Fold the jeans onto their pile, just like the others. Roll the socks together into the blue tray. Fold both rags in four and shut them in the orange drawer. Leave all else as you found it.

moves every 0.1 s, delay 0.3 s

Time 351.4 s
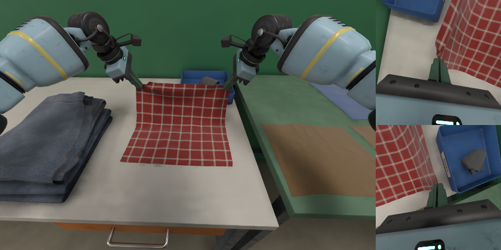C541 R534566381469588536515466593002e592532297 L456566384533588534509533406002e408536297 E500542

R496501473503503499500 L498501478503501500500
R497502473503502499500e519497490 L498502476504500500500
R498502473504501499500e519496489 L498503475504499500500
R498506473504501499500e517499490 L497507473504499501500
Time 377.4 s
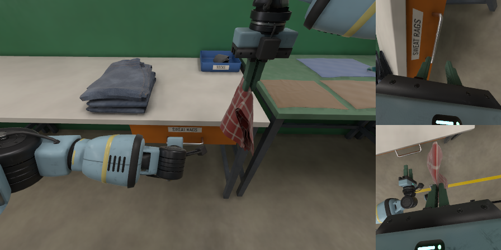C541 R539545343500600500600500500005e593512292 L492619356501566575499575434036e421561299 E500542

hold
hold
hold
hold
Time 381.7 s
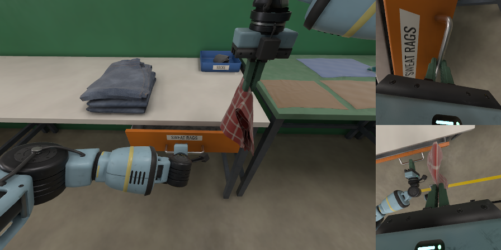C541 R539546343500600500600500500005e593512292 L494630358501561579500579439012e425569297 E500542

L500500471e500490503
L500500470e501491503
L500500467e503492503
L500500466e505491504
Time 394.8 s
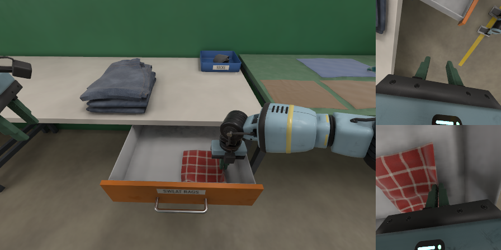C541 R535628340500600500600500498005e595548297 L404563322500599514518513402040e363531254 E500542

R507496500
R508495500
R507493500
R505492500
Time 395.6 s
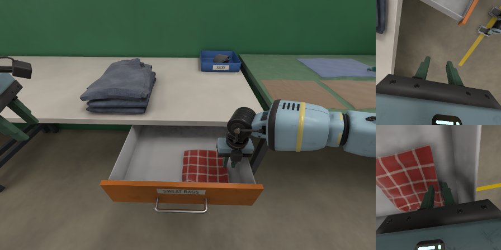C541 R540624340500600500600500498023e599545295 L404563322500599514518513402040e363531254 E500542

R496474500500500500505
R496473500
R495473499500500500507e498482500
R493473495e498483500
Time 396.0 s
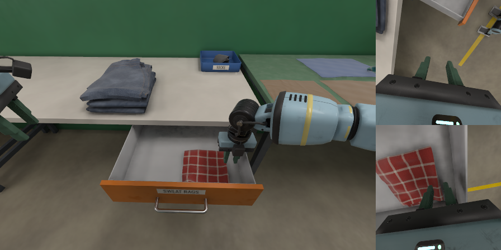C541 R539615340500600500600500498030e600541295 L404563322500599514518513402040e363531254 E500542

R490473489500500500506
R488473482
R485472477500500500507
R483472472499500500500
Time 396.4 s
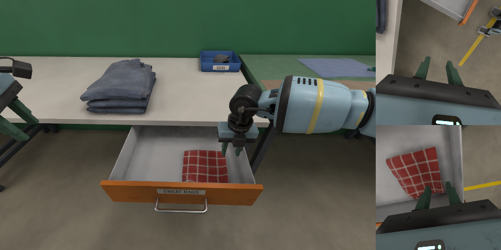C541 R537603338500600500600500498042e599534295 L404563322500599514518513402040e363531254 E500542

R486478477
R493490488
hold
hold
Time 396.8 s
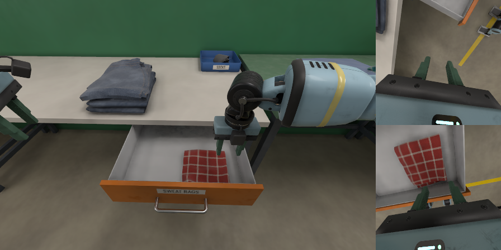C541 R530591328500600500600500498050e599527294 L404562322500599514518513403040e363531254 E500542

hold
R510487499501494500503 L511498499501495500500
R519475497503488500497 L523495498501490499500
R524470496503486499500 L529493498500489498500
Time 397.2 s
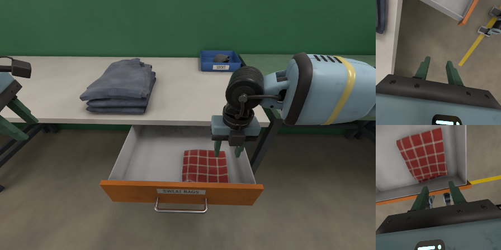C541 R529590326500600500600500498050e599527294 L404563322500599514518513402040e363531254 E500542

R524472495503486499500e521486484 L528494498500489498500
R523471496503486499500e520485483 L527495498500488498500
R523470496503486499496 L527494498500488498500
R523471496503486499500 L527494498500489498500
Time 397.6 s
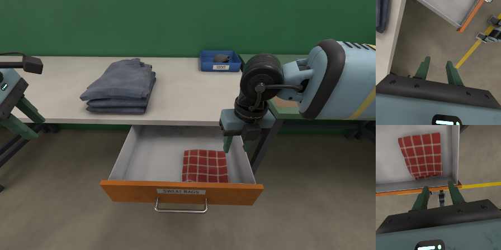C541 R537581325501600504599499514047e608522288 L413561322500599514531513406040e366528259 E500542

R523471496503486499500 L527494498500489499500
R523471496503486499500 L527494498500488499500
R523471496503486499497 L527494498500488498500
R523471496503486499507 L527494498500489498500e512489512
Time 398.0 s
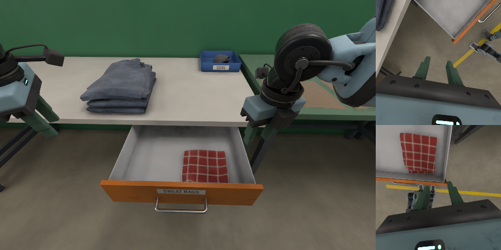C541 R547568323501600509594496535043e616518280 L425559321500599514547512413040e371526266 E500542

R522473496502487499500 L526495498500490498500
R514483497501492499500 L516497499500493499500
hold
L500500501
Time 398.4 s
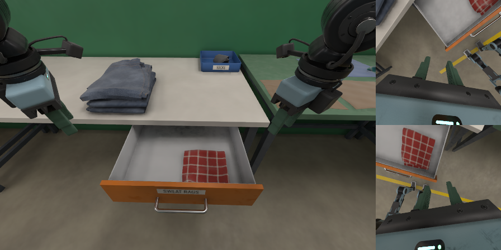C541 R557556321500599513584493553040e623517273 L437556320500599514561511422040e377522272 E500542

hold
R500500500500500500500
hold
hold
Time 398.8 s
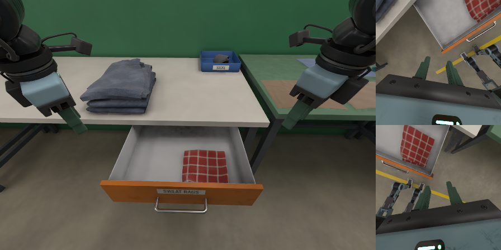C541 R559553321500599514582492557040e623516272 L439556320500599514565511425040e378521273 E500542

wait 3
B501499500
B501498500
L500500500 B501497500
B502495500
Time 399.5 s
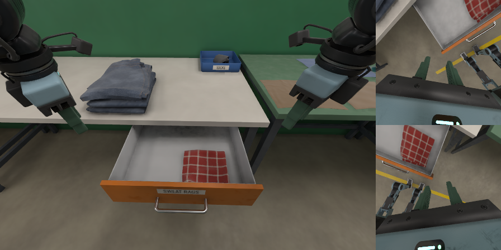C541 R559553321500599514582492557040e623516273 L439556320500599514565511425040e378521273 E500542

R500500500 B503494500
B503492500
B503491500
B503490500
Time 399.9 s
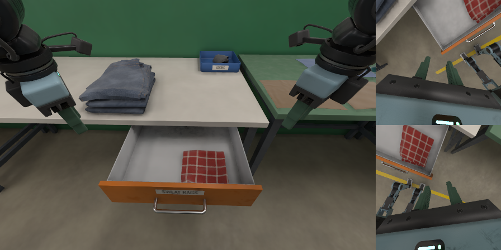C541 R559553321500599514582492557040e624516273 L439556320500599514565511425040e378521273 E500542

B504489500
B505487500
B505486500
B505484500
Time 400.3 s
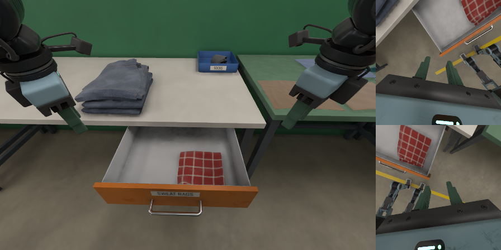C541 R559553321500599514582492557040e624516273 L439556320500599514565511425040e378521273 E500542

B506483500
B507482500
B507481500
B507480500
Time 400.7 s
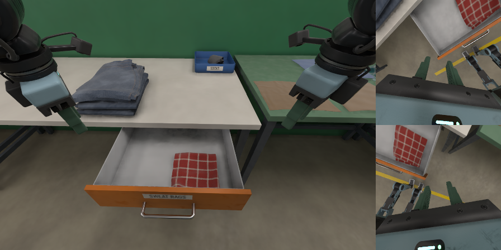C541 R559553321500599514582492557040e624516273 L439556320500599514565511425040e378521273 E500542

B508478500
B508477500
B509476500
B509475500
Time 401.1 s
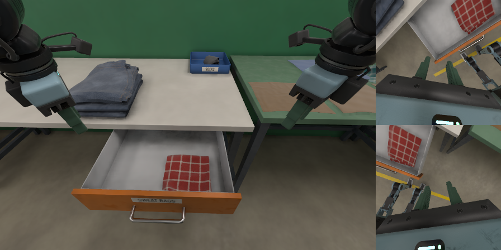C541 R559553321500599514582492557040e625516273 L439556320500599514565511425040e379521273 E500542

B510474500
B510473500
B510472500
B510471500
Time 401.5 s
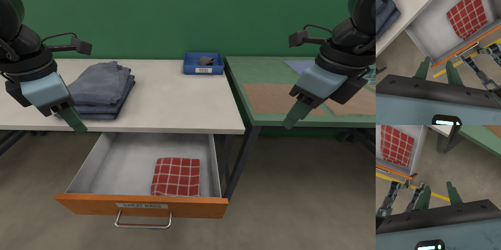C541 R559553321500599514582492557040e625516273 L439556320500599514565511425040e379521273 E500542

B511469500
B511468500
B512468500
B512467500
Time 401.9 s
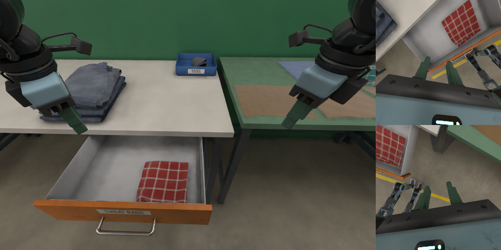C541 R559553321500599514582492557040e625516273 L439556320500599514565511425040e379521273 E500542

B512466500
B512465500
B513465500
B513464500
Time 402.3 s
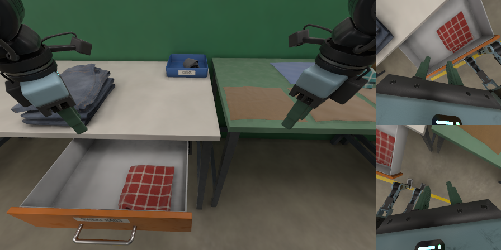C541 R559553321500599514582492557040e625516273 L439556320500599514565511425040e379521273 E500542

B514463500
B514462500
B514462500
B514462500
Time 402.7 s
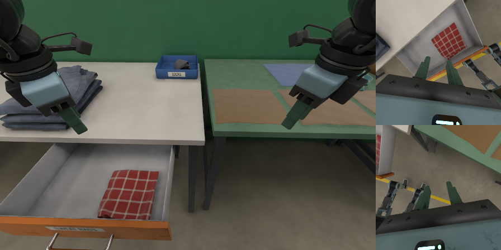C541 R559553321500599514582492557040e625516273 L439556320500599514565511425040e380521273 E500542

B514461500
B514460501
B514460501
B515460500
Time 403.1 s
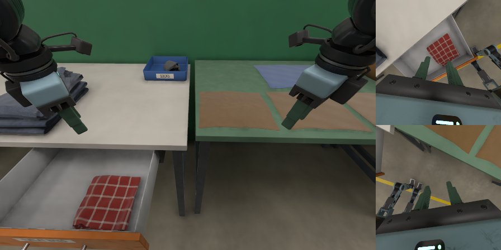C541 R559553321500599514582492557040e625516273 L439556320500599514565511425040e380521273 E500542

B515459499
B515459500
B515458500
B515458500
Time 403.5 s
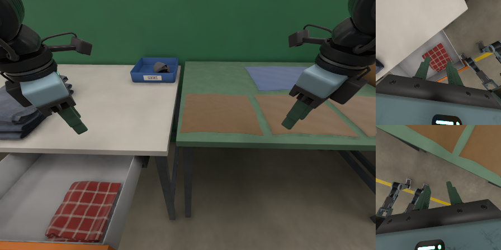C541 R559553321500599514582492557040e626516273 L439556320500599514565511425040e380521273 E500542

B515458500
B515458500
B515458500
B515458500
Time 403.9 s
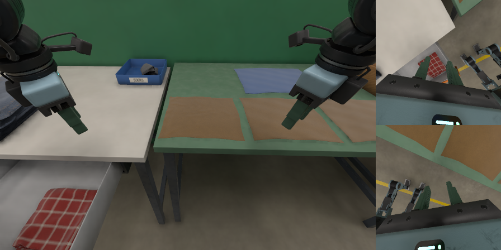C541 R559553321500599514582492557040e625516273 L439556320500599514565511425040e380521273 E500542

B515458500
B515458500
B515458500
B515459500
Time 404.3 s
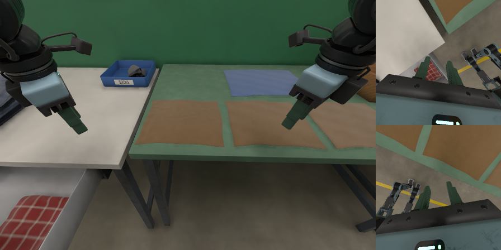C541 R559553321500599514582492557040e626516273 L439556320500599514565511425040e380521273 E500542

B515459500
B515459500
B515459501
B515459500
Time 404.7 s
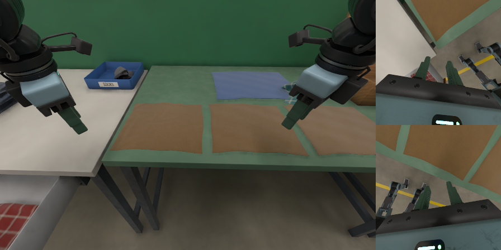C541 R559553321500599514582492557040e625516273 L439556320500599514565511425040e379521273 E500542

B515460500
B514460500
B514461500
B514461500
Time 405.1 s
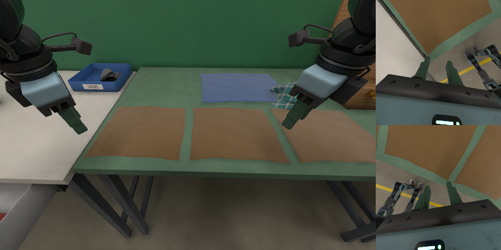C541 R559553321500599514582492557040e625516273 L439556320500599514565511425040e379521273 E500542

B514462500
B514462500
B513463500
B513463500
